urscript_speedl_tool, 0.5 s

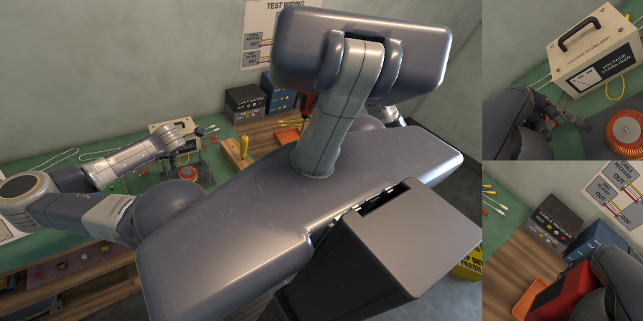R 279 469 743, 0 100 0, -49 0 87, 36, tips 17 13 124, 23 64 127, 5 64 127, -13 54 121, -28 56 109. L -206 635 564, 0 100 1, 55 0 -83, 31, tips 15 -16 125, 15 -80 125, 6 -43 74, -10 -40 66, -21 -39 60. Base. Camera 789, 6 73 68, 100 -8 0

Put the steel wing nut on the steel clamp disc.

speedl(in_tool([0.001, 0.000, -0.001, 0.00, 0.00, 0.00]), a=5) # right
rq_move(200) # right
set_thumb([0.000, 0.000, 0.000]) # right
set_index([0.000, 0.000, 0.000]) # right
set_middle([0.000, 0.000, 0.000]) # right
set_ring([0.000, 0.000, 0.000]) # right
set_little([0.000, 0.000, 0.000]) # right
speedl(in_tool([-0.217, 0.046, 0.025, 0.00, 0.00, -0.53]), a=5) # left
rq_move(223) # left
set_thumb([0.003, -0.022, -0.003]) # left
set_index([0.003, 0.029, -0.004]) # left
set_middle([-0.002, 0.000, -0.001]) # left
set_ring([-0.002, 0.000, 0.000]) # left
set_little([-0.001, 0.000, -0.003]) # left
set_base([0.000, 0.000, 0.000])
